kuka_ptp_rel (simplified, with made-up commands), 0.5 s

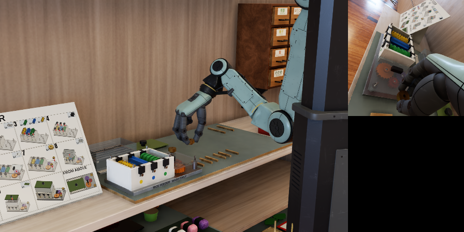R joints -23 6 113 37 -105 -64, 407 273 113, 2 0 -100, -18 98 0, 18, tips 19 38 149, 31 74 150, 8 75 150, -14 51 68. Torso joints 701. Base. Camera -1117 628 579, 95 -18 -24, -19 -98 1

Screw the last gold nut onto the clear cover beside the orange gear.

PTP_REL {A1 -3.97, A2 -5.63, A3 3.87, A4 0.56, A5 -0.70, A6 -4.11}
GRIP(3.0)
